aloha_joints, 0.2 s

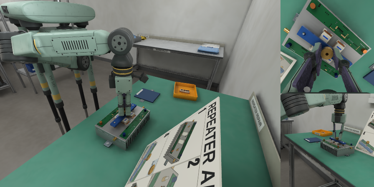R joints 61 113 -82 95 -66 95 -13, 723 -84 95, 0 0 -100, -76 65 0, 24. Torso joints 582. Base. Camera 1020 -356 410, -54 66 -52, 76 64 3
[1.062, 1.971, -1.436, 1.655, -1.159, 1.660, -0.222, 0.20, 0.582, 0.000, 0.000, 0.000]

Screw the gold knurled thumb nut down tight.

[1.063, 1.977, -1.436, 1.654, -1.155, 1.660, 0.290, 0.00, 0.581, 0.000, 0.000, 0.000]
